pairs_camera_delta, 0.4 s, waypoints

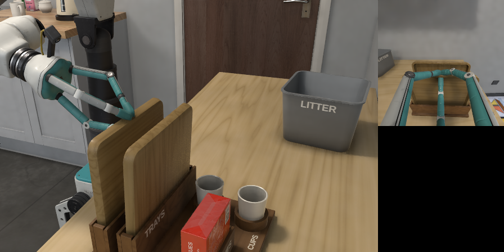R -107 -18 639, 88 44 -21, -48 75 -45, 3, tips 0 -5 198, 4 2 199, -13 6 199. Base. Camera 497, -1 -90 -44

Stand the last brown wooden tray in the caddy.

position x=-4 y=-1 z=+2 rotation rx=-0.4 ry=-0.1 rz=+0.2 grip=+28 thumb thumb_x=+0 thumb_y=-16 thumb_z=+1 index index_x=+15 index_y=+9 index_z=+1 middle middle_x=-6 middle_y=+5 middle_z=+1 | base forward=+0 left=+1 turn_left=+0.0
